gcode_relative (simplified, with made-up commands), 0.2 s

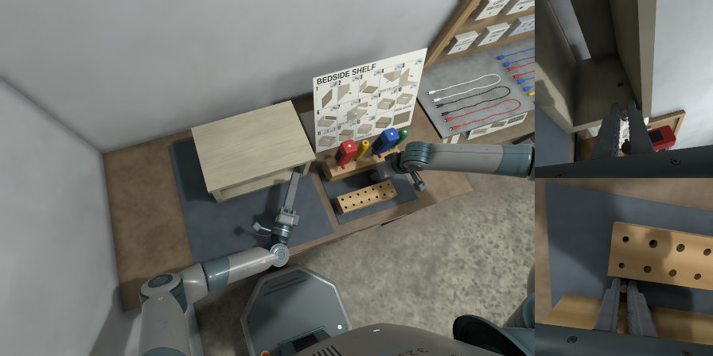R 475 -428 872, 15 0 -99, 0 100 0, 13. L 537 -112 974, 83 -55 12, -14 0 99, 12. Base. Camera 269 78 1810, 33 -11 -94, -32 -95 0

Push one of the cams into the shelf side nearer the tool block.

T1 G91 G1 X0.0 Y0.0 Z0.0 A0.0 B0.0 C0.0 S0.3
T2 G91 G1 X32.3 Y-3.5 Z3.4 A-0.1 B0.0 C0.1 S0.0
